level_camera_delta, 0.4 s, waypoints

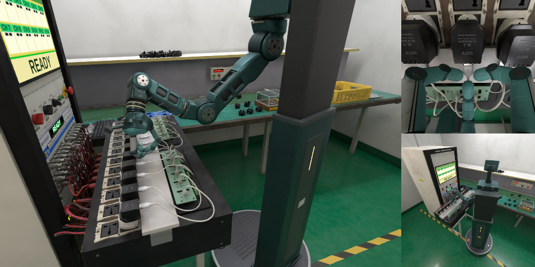R -203 373 658, 10 99 2, 23 -5 97, 12, tips 0 -18 137, 16 9 137, -6 3 130. Base. Camera 540, -1 41 91, 100 2 0

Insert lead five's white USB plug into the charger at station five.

R510506502504499488510t500497499i502501500m491505504 B500500500
